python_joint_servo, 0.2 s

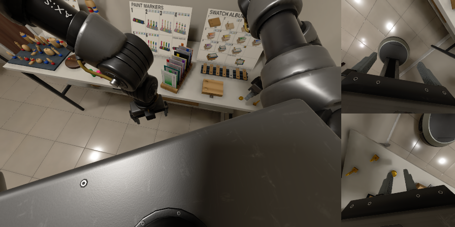R joints 100 15 116 116 60 -3 129, 317 -555 887, -1 0 -100, -23 97 1, 30. L joints 120 -10 -115 127 -49 7 -136, 317 -2 981, 0 0 -100, 0 -100 0, 110. Torso joints 755. Base. Head -18 65. Camera 108 -19 1428, 41 -13 -90, -30 -95 0
right.servo_j([1.745, 0.258, 2.017, 2.025, 1.055, -0.046, 2.246])
right.gripper.move(0.030)
left.servo_j([2.097, -0.176, -2.003, 2.225, -0.854, 0.123, -2.382])
left.gripper.move(0.110)
torso.move(0.755)
base.move(0.000, 0.000, 0.000)
head.move(-0.310, 1.129)

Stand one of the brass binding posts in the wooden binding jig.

right.servo_j([1.716, 0.392, 2.001, 1.906, 1.070, -0.026, 2.145])
left.servo_j([2.096, -0.176, -2.005, 2.225, -0.854, 0.122, -2.382])
